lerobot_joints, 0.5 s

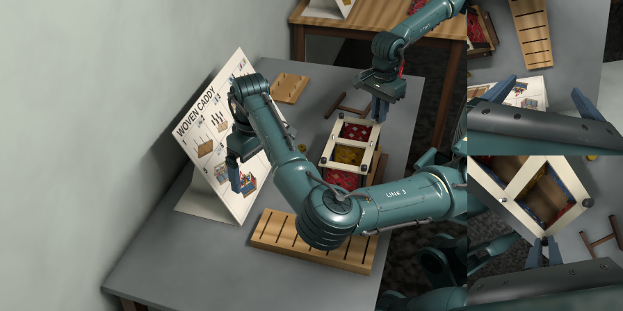R joints 112 25 -103 110 -72 80 -1, 383 -52 128, 0 0 -100, 99 -14 0, 13. L joints 130 70 -113 98 105 -103 27, 418 398 214, 0 0 -100, 0 100 0, 110. Torso joints 280. Base. Camera -171 993 954, 57 -52 -63, -72 -69 -8
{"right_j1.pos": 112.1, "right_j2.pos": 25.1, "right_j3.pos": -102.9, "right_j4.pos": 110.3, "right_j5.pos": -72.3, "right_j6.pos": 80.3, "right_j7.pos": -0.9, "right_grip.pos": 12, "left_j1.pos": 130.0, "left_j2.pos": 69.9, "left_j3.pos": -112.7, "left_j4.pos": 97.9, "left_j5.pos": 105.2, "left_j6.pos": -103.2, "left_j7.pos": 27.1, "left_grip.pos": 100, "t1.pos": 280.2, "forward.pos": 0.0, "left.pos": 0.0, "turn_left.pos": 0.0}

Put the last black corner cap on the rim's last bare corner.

{"right_j1.pos": 111.3, "right_j2.pos": 25.1, "right_j3.pos": -103.5, "right_j4.pos": 110.6, "right_j5.pos": -73.2, "right_j6.pos": 79.6, "right_j7.pos": -0.5, "right_grip.pos": 0, "left_j1.pos": 130.0, "left_j2.pos": 69.9, "left_j3.pos": -112.7, "left_j4.pos": 97.9, "left_j5.pos": 105.2, "left_j6.pos": -103.2, "left_j7.pos": 27.1, "left_grip.pos": 100, "t1.pos": 280.2, "forward.pos": 0.0, "left.pos": 0.0, "turn_left.pos": 0.0}
